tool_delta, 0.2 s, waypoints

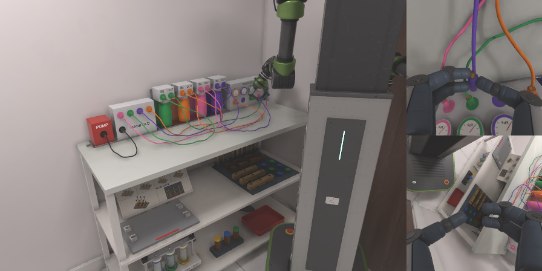R 675 441 1224, -64 77 7, -76 -64 12, 22, tips 0 -20 129, 12 19 131, -12 19 130. L 316 517 1690, -4 97 22, -98 0 -21, 6, tips 0 10 127, 12 -12 131, -12 -13 131. Base. Camera 591, -1 40 92, 100 4 0

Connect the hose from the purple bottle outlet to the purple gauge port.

R500500500500500500499t500500500i500500500m500501500 L489534516495501481494t500486491i500513493m500513493 B500500500
